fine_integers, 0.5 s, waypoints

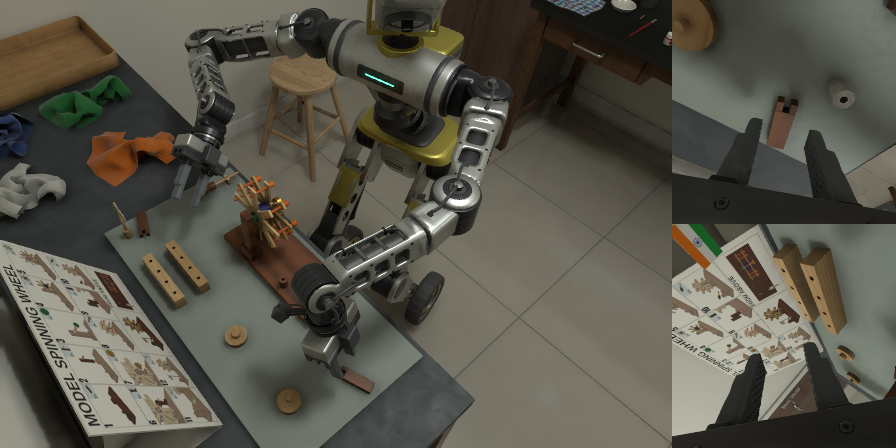R 535 -193 141, 85 31 -42, -51 35 -78, 36. L 605 262 68, -4 26 -97, -99 -13 0, 40. Base. Camera 944 473 938, -52 -36 -77, -59 81 2
53512,-19297,14135,-13017,15639,-4421,3615,60526,26203,6771,-22237,19473,2948,3988,0,0,0

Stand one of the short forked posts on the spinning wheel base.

53481,-19282,14106,-13004,15655,-4412,3615,60452,27202,2524,-22107,19532,2858,3988,4,0,-4
